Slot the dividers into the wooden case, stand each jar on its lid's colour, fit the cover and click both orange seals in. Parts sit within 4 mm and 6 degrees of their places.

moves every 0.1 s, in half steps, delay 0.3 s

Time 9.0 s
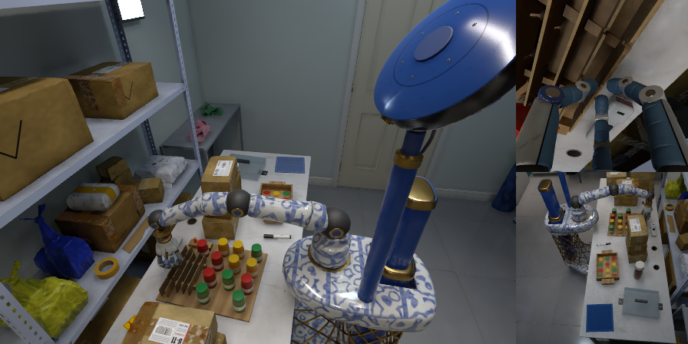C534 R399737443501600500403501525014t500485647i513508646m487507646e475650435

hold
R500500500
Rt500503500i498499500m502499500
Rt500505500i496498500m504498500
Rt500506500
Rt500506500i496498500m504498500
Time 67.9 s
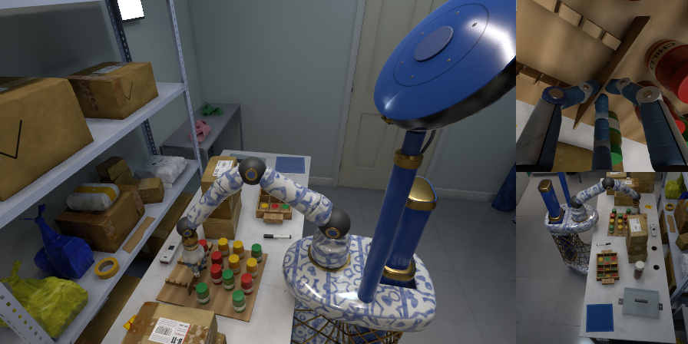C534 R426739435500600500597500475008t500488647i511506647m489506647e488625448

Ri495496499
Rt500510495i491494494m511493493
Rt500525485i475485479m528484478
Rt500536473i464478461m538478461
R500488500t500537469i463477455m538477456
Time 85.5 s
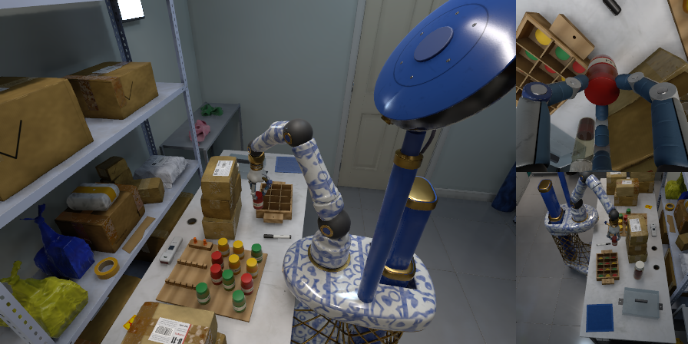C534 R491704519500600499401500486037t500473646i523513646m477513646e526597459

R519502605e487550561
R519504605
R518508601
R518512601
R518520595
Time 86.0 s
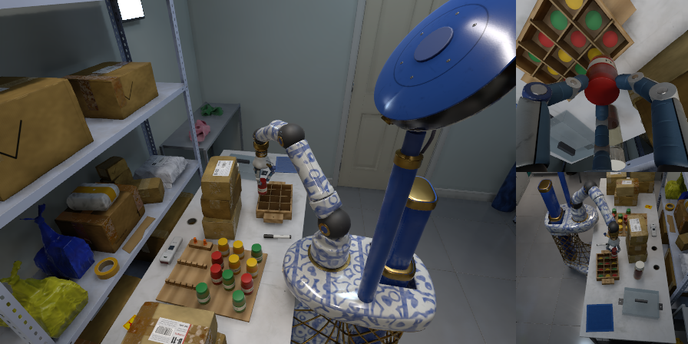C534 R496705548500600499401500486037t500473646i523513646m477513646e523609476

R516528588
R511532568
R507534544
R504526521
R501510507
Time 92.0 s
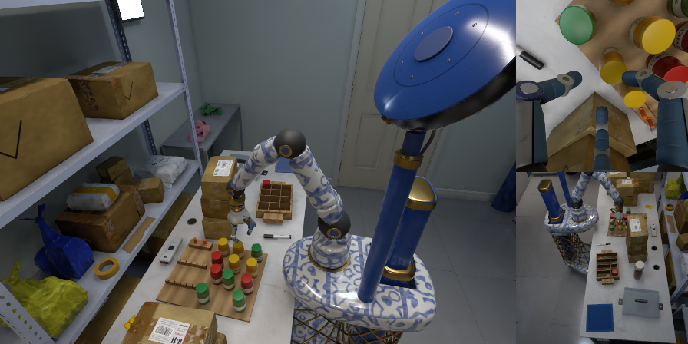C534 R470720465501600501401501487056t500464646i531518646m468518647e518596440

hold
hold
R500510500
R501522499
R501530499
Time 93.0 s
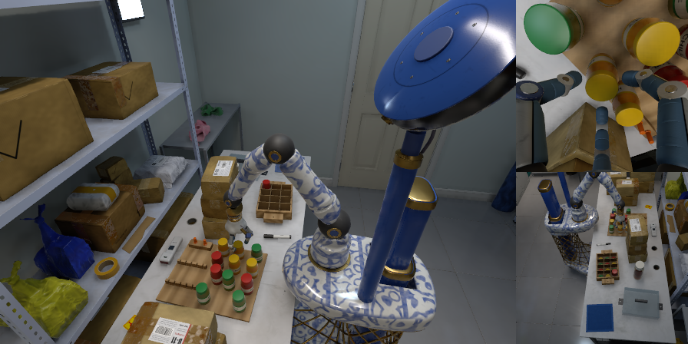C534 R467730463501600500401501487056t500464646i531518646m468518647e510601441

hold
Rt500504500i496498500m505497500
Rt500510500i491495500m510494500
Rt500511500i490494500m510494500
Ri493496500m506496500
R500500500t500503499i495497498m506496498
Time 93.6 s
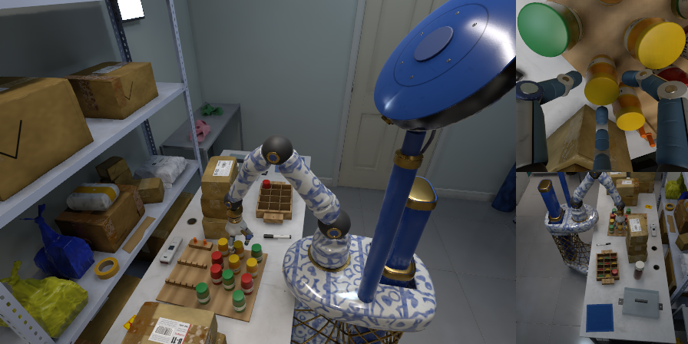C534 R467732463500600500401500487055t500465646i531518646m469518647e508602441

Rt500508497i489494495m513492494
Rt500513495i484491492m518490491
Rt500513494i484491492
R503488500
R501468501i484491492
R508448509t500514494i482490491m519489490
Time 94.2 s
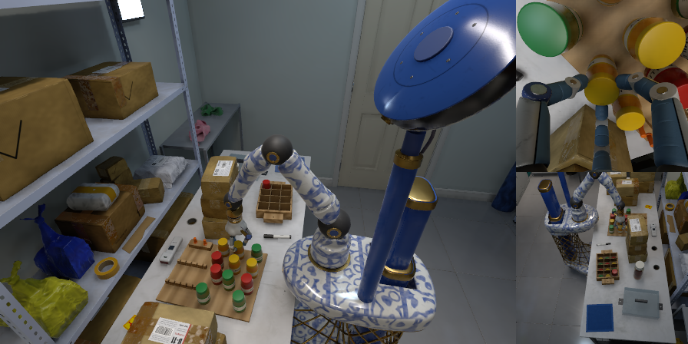C534 R467732463500600500401500487038t500473646i523513646m477513646e508602441

R523436520
R539436540
R553444560
R559458577500500500500
R555468589
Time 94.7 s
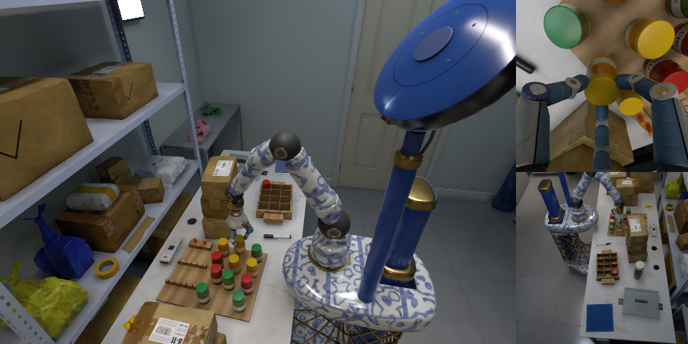C534 R470722465500600500401500487037t500473646i523513646m477513646e516597440

R549474595e515498521
R545476596
R543480598
R540482601
R538482601
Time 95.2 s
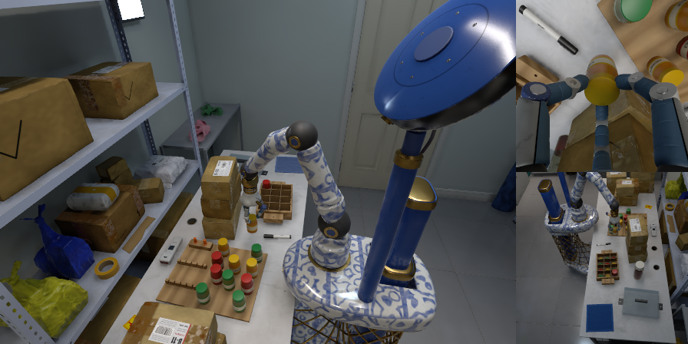C534 R484711486499600500401499487037t500473646i523513646m477513646e528592445

R538482601
R538484601
R535484601
R535482601
R536484602
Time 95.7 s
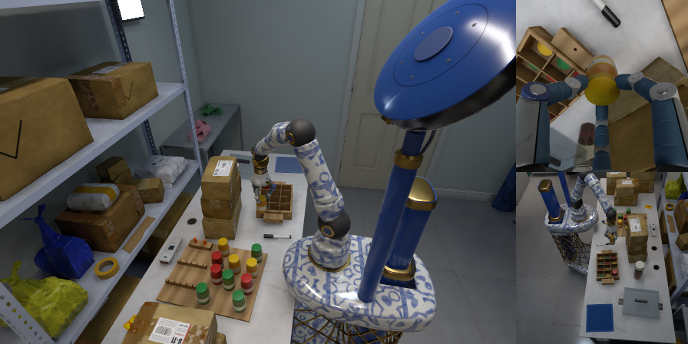C534 R495706514500600499401500487037t500473646i523513646m477513646e528596456

R536486602
R533488602
R532490601
R533496602
R533504599
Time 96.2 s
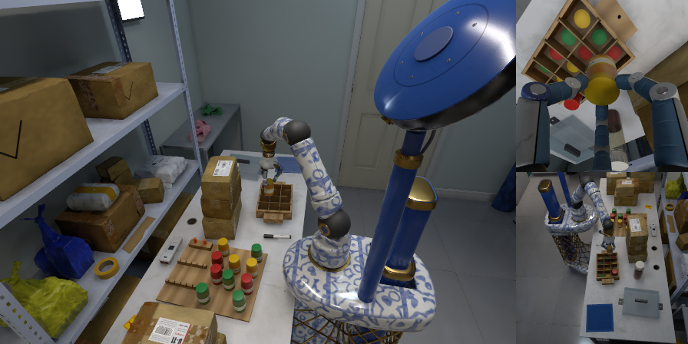C534 R505702542500600499401500487037t500473646i523513646m477513646e527604472

R531516594
R524524572
R515530547
R506524523
R500512508
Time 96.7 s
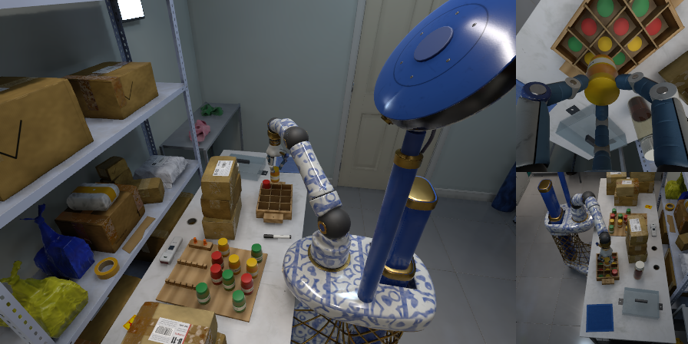C534 R515702569500600499401500487037t500473646i523513646m477513646e530621492

hold
hold
hold
R500516500
R500534500
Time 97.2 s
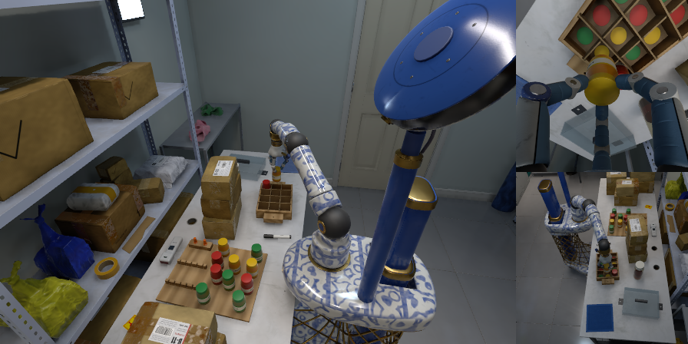C534 R517708576500600500401500487037t500473646i523513646m477513646e531629498

R500544500
R500544500
R500538500
R500532500
R500534500
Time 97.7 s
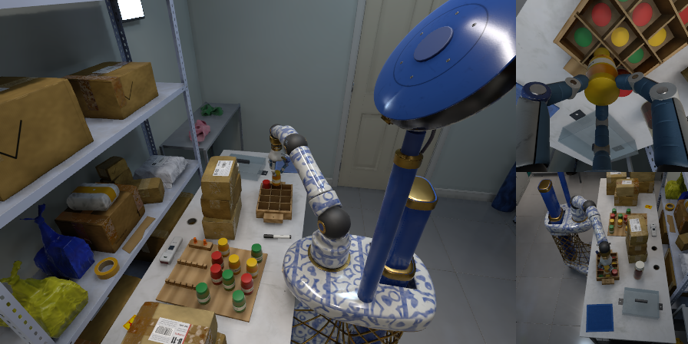C534 R516716576500600500401500487037t500473646i523513646m477513646e530631499

R501540499
R500540500
R499532499
R499522499e491512503
R500514500
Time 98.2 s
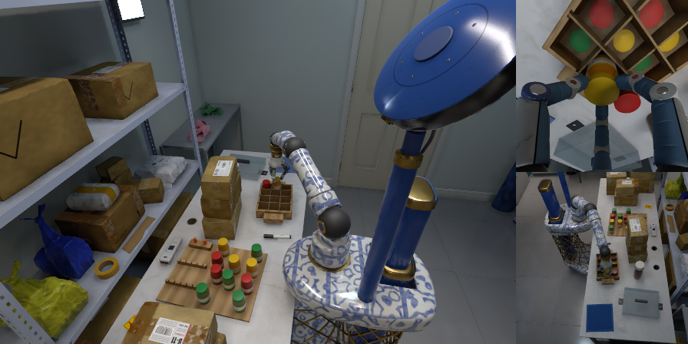C534 R517727576500600500401500487037t500473646i523513646m477513646e530635501

R500506500
R501502499
hold
hold
hold
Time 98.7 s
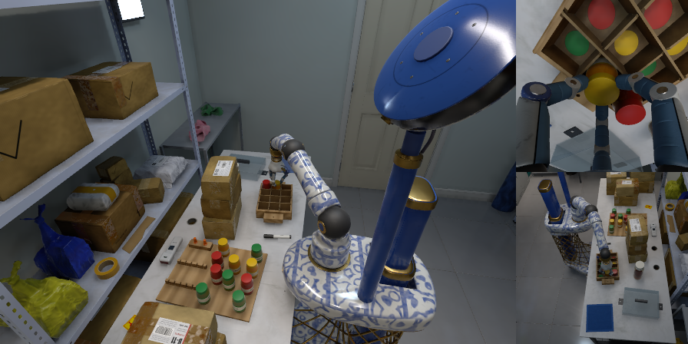C534 R516732576500600500401500487037t500473646i523513646m477513646e528638502

R500502500t500507497i491494496m509494496
R500504500t500499500i499500500m501500500
Ri501500500m499500500
Rt500499500i501501500m499501500
Rt500498500i502501500m499501500
R500496500t500497500i502501500m498501500
R500478500t500493500i506504500m493504500
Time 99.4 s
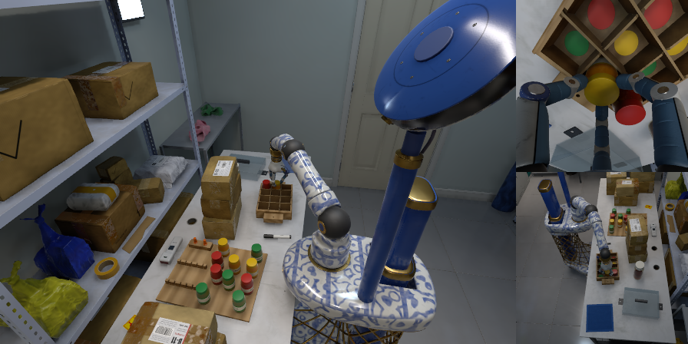C534 R516732576500600500401500487040t500472646i524514646m476514646e528638502

R500458497
R496446482t500496500m496503500
R492444460t500498501
R485452433
R476464414
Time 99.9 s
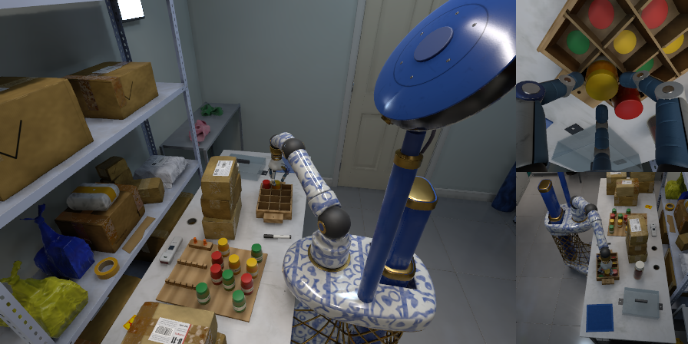C534 R516728576500600500401500487052t500465646i529517646m470517646e529636501

R472476401
R474484397
R474490397
R474494397
R474498397e492458435
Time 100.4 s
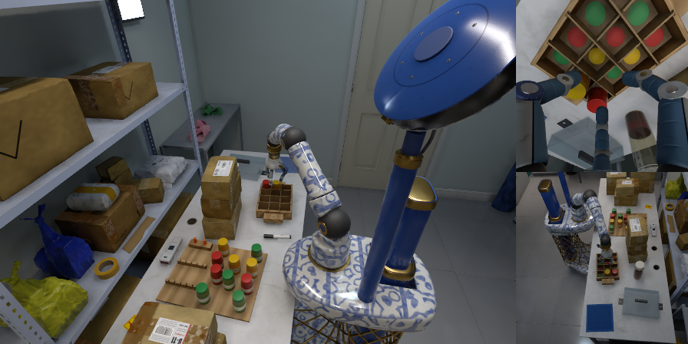C534 R511716557499600501401499487056t500463647i531518646m469518646e526616486

R474498397
R471498397
R472498398
R472498398
R474498397
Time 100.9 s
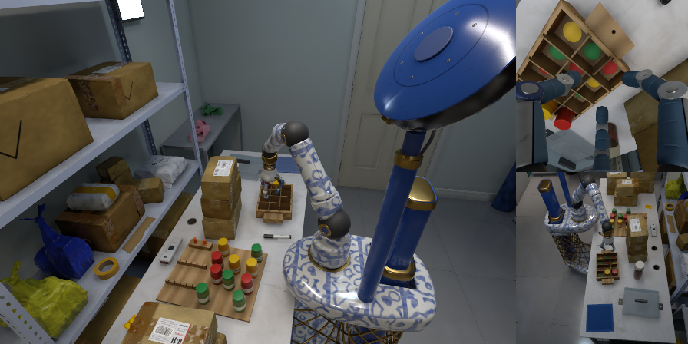C534 R504715528499600501401500487056t500463647i531518646m469518646e525602467

R474500397
R474500397
R472500398
R475502398
R477506397
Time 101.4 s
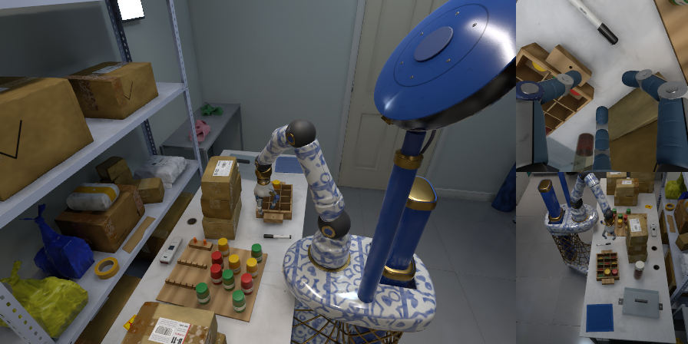C534 R497715500500600501401500487056t500463647i531518646m469518646e528594451

R477512399
R481520407
R486528418
R492532441
R497530466
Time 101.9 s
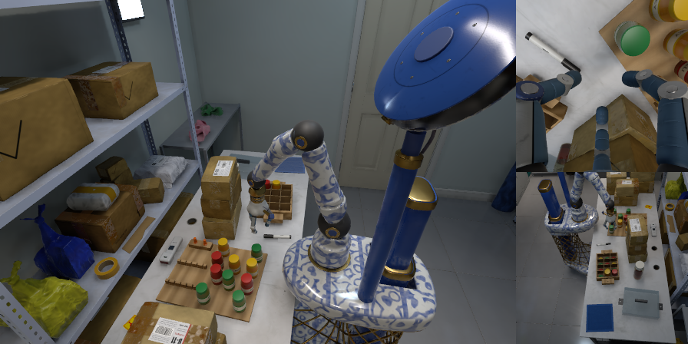C534 R490716471500600501401500487056t500463647i531518646m469518646e531590440

R502518484
R501506496
hold
hold
R499512501
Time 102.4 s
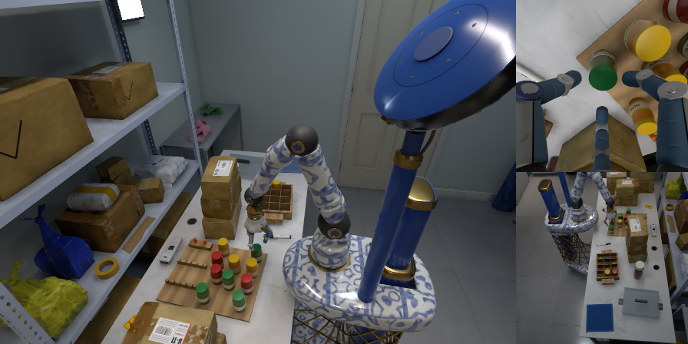C534 R488723457500600500401500487056t500463647i531518646m469518646e526592437

R499524501
R500530500
R500530497
R500524500
R500516500
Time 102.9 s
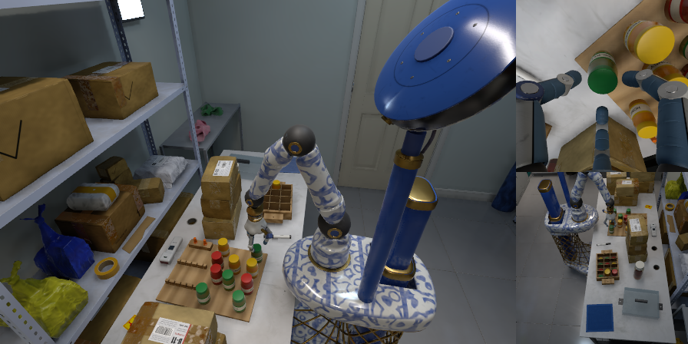C534 R488726458500600500401500487056t500463647i531518646m469518646e523593438

R500508500
hold
hold
hold
Rt500506500i496498500m504497500
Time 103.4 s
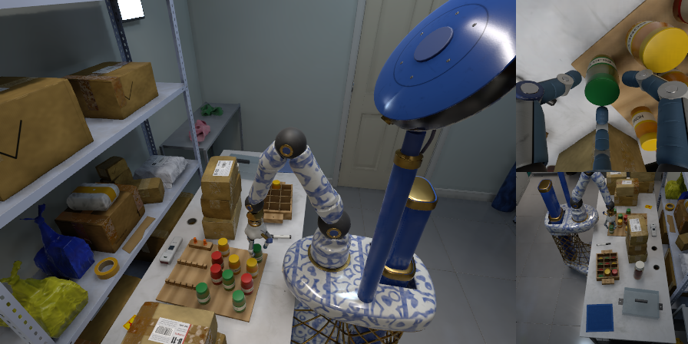C534 R488732457500600500401500487056t500463647i531518646m469518646e518596440

Rt500511500i491495500m509494500
Rt500512500i491494501m510494500
Rt500505500i491495500m509495500
Ri500499500m501500500
Rt500507497i493496496m508495496
Rt500514494i485492493m516491492
Rt500518492i480489490m521488489
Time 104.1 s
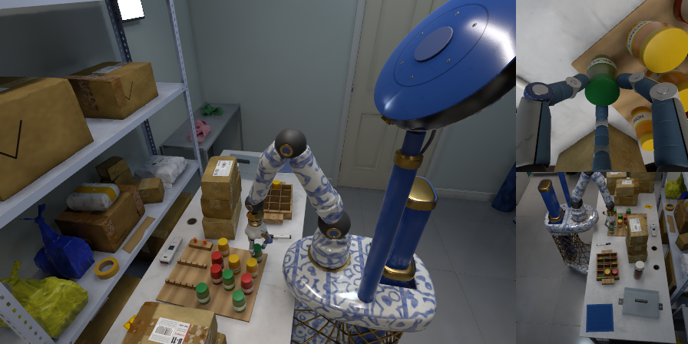C534 R488732457500600500401500487040t500472647i524514647m476514647e518596440

R500488500t500517493
R500468500
R503448511
R505438531
R512440555
R521450581
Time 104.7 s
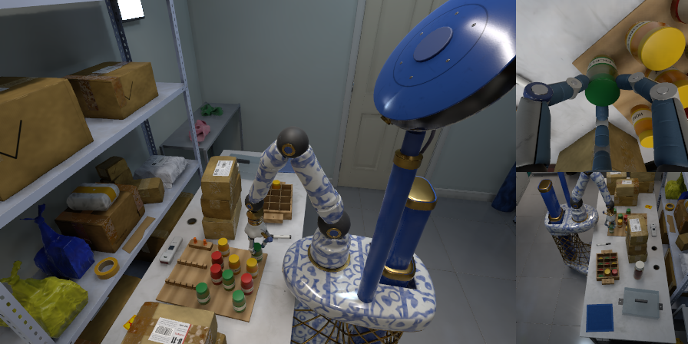C534 R488729457500600500401500487037t500474646i523514646m477514646e521594439

R528460594
R533468599
R535474601
R538478601
R538480601
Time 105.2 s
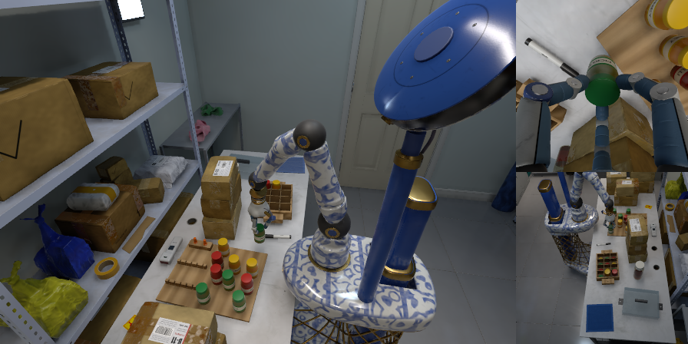C534 R493715474500600500401500487037t500474646i523514646m477514646e533590441

R539482599
R539482599e486514537
R539482599
R539482599
R539482599
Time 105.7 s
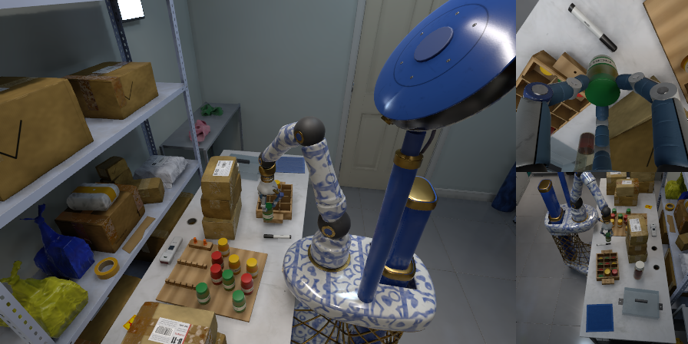C534 R503709502500600499401500487037t500474646i523514646m477514646e534592450

R539482599
R538484601
R538484601
R539486599
R539488599
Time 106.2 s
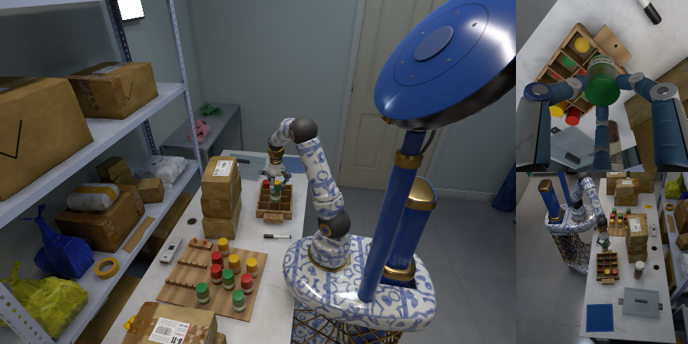C534 R514704530500600499401500487037t500474646i523514646m477514646e531597464

R539494599
R538502598t500515494i480489490m519487490
R533514591
R526524572
R517530545
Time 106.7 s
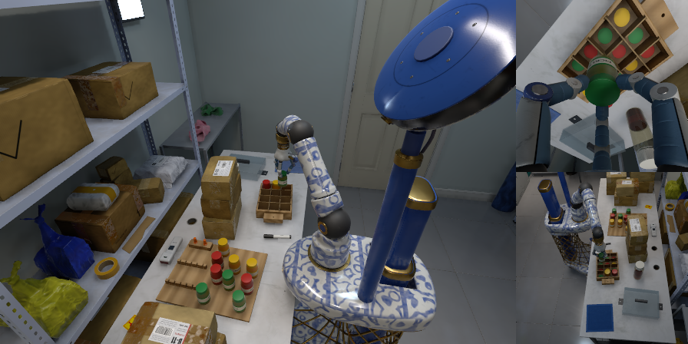C534 R524701557500600499401500487037t500474646i523514646m477514646e532609482

R508524523
hold
hold
R499498499
hold
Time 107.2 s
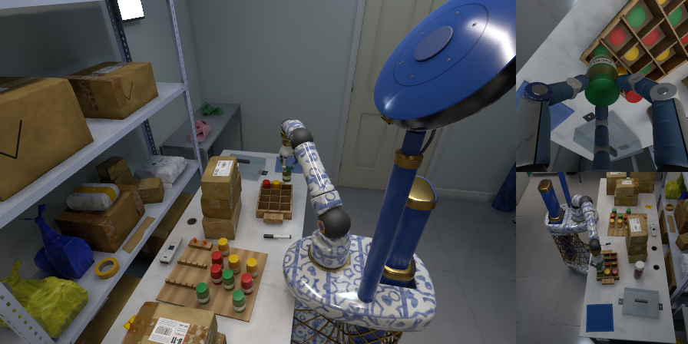C534 R531707574500600499401500487037t500474646i523514646m476513646e535623496

R500508500
R500526500501498501500
R500542500
R500548500
R501544499
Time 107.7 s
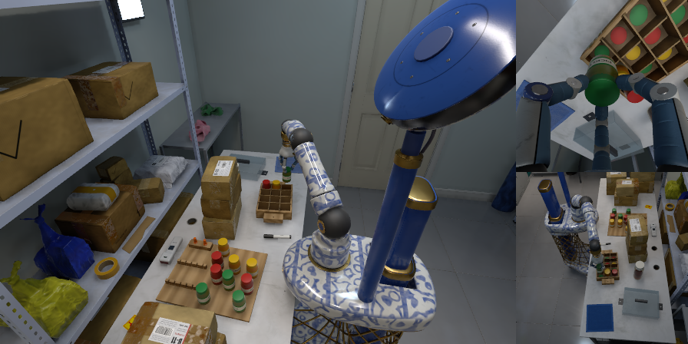C534 R531708574500600500401500487037t500474646i523514646m476513646e535623496

R501534499
R500532500
R500538500e490518507
R500540500i482488491m520488490
R500536500
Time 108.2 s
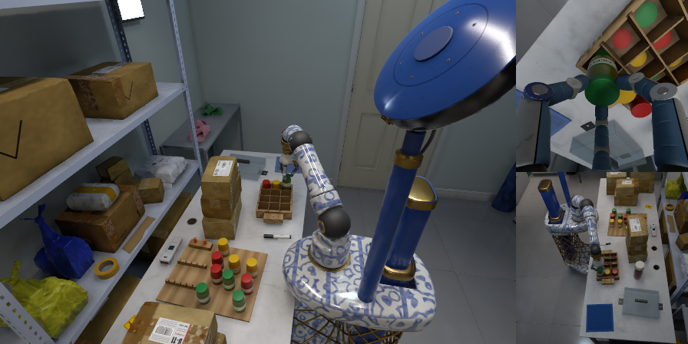C534 R531720574499600500401499486037t500474646i523514646m476513646e535627499

R500528500
R500518500
R500508500
R501504499
hold
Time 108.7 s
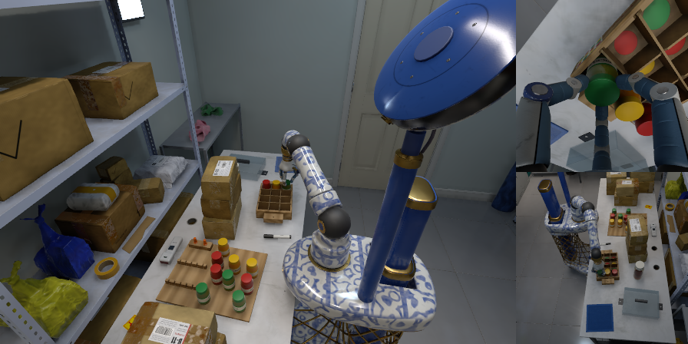C534 R531731574499600500401499486037t500474646i523513646m477513646e533632501

hold
R500504500t500508497i490494496m510494496
Rt500499500i499500500m501500500
R500504500i501500500m499500500
Rt500499500i501501500m499501500
Rt500498500i502501500m498501500
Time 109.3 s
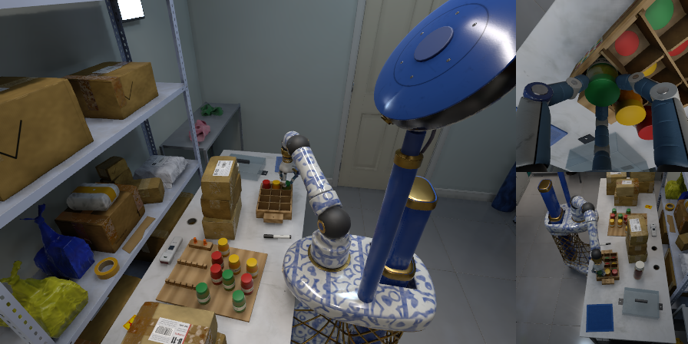C534 R531732574499600501401499486037t500474646i523514646m476513646e533633501

R500496500t500497500i502501500m498501500
R500478500t500492500i507504500m493504500
R499460496i506503500m495503500
R493450482500502500500i504502500
R483446463500504500500
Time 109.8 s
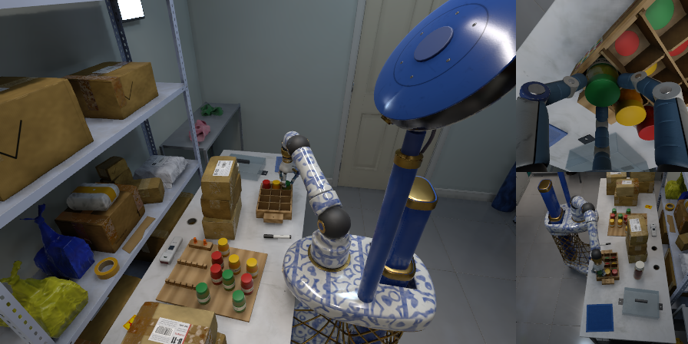C534 R531732574499600500401499486045t500470646i526515646m473515647e533633501

R471454439500504500500
R461466421500506500500
R457478411499506499500
R455486409497506500500
R455492406497506500500
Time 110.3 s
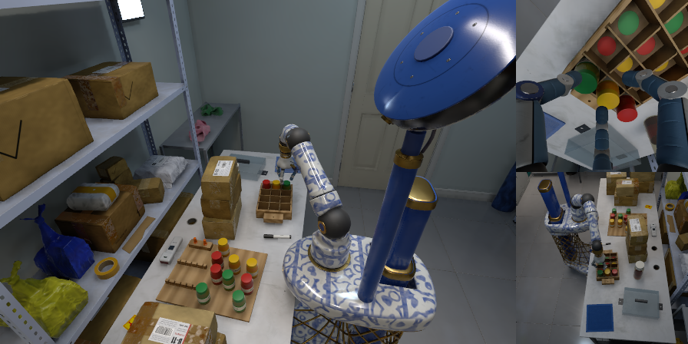C534 R526719564499600501401499489056t500464646i531518646m469518647e531621493

R455496406499506499500
R454498405499506499500e481466438
R455498406497506500500e485470439
R455498406499506501500
R455500406499506501500
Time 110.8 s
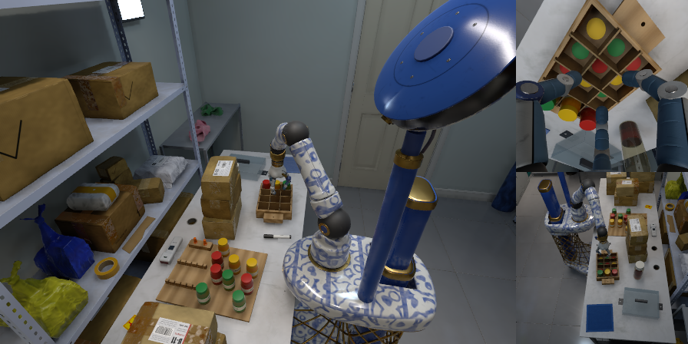C534 R514716539499600501400499495056t500464646i531518646m469518647e526606475

R454500405497506500500
R455500406497506500500
R455498406499506499500
R455498406499506499500
R454498408497506500500
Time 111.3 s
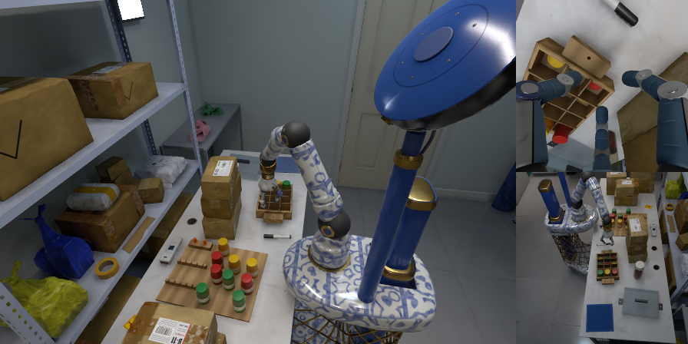C534 R501716512499600501400499501056t500464646i531518646m469518647e524598458

R455498406497506500500
R455498406499506501500
R454496405499506501500
R454496405497506500500
R455498406497506500500
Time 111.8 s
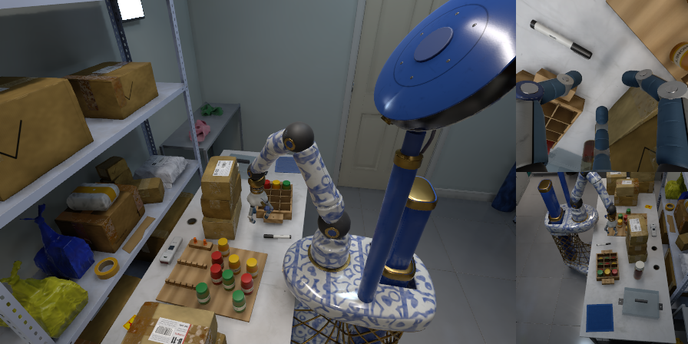C534 R489716486500600501400500507056t500464646i531518646m469518647e525594445

R455498406500506500500
R455498406500506500500
R455498406497506500500e489504460
R455500406497506500500e483506460
R455506406499506501500
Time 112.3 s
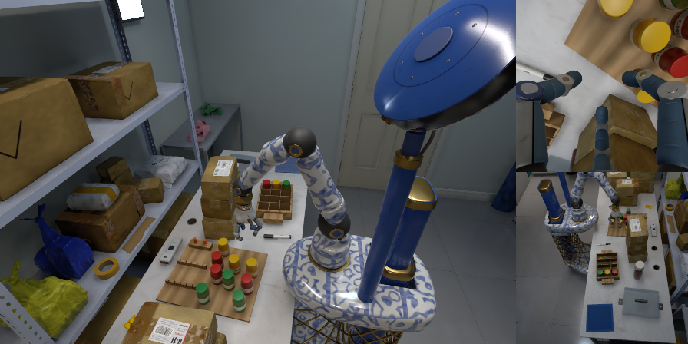C534 R476715460500600501401500513056t500464646i531518646m469518647e525592434

R458512409499506501500
R459520416499504501500
R465528428499504501500
R476532448499504501500
R486530469
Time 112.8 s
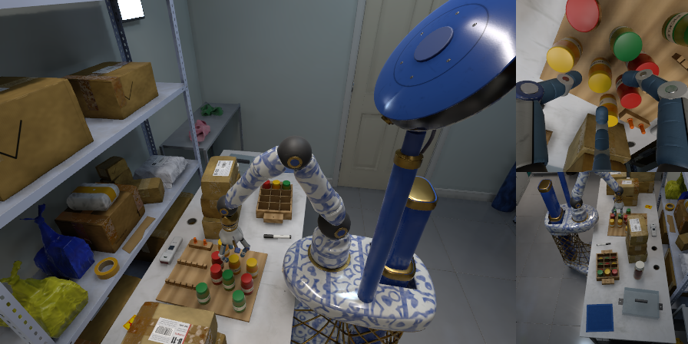C534 R464717435500600501402500519056t500464646i531518646m469518647e520595423

R493518487
hold
hold
R501500501
R500502500
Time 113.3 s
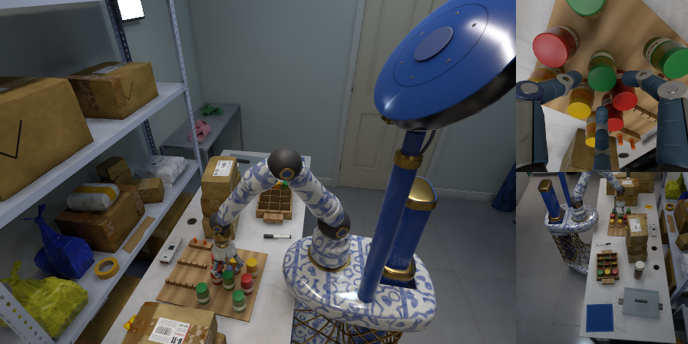C534 R459724425500600501402500521056t500464646i531518646m469518647e512599417

R500512500
R500522500
R500528500
R500530500
R500524500
